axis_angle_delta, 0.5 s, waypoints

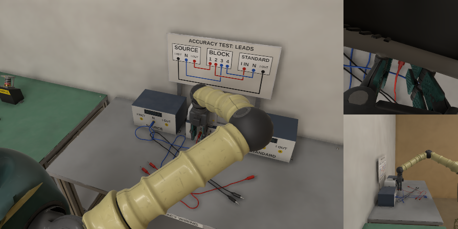R 808 -270 66, -1 0 -100, 5 -100 0, 34. Base. Camera -144 -604 975, 71 35 -61, 42 -91 -4

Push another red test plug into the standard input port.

position: -0.9 -0.5 1.9; rotation: 0.02 0.03 -1.00 1.3
base: 0.0 0.0 0.0
